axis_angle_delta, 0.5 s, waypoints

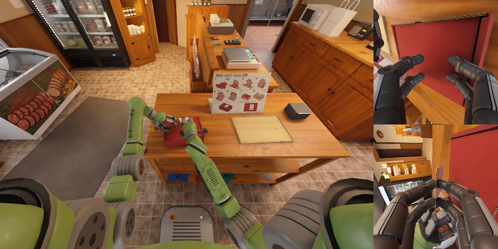R 569 2 1042, 91 16 -39, -38 -7 -92, 0, tips 18 -4 146, 18 7 146, -18 5 146, -18 -6 146. L 585 94 972, 6 -61 -79, -10 78 -62, 40, tips 18 28 147, 18 -28 147, -18 -28 147, -18 28 147. Base. Head 0 52. Camera 107 0 1602, 62 0 -79, 0 -100 0

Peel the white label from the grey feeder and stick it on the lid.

right position: 0.0 0.1 -0.4; rotation: 0.09 -1.00 0.00 2.9; thumb: 0.0 1.1 -0.5; index: 0.0 -1.5 -0.7; middle: 0.0 -1.5 -0.8; ring: 0.0 1.5 -0.8
left position: -0.1 0.0 -0.5; rotation: -0.39 0.92 0.06 0.5; gripper: 4.1; thumb: 0.1 0.1 0.0; index: 0.0 0.0 0.0; middle: 0.0 0.0 0.0; ring: 0.0 1.0 0.1
base: 0.0 0.0 0.0
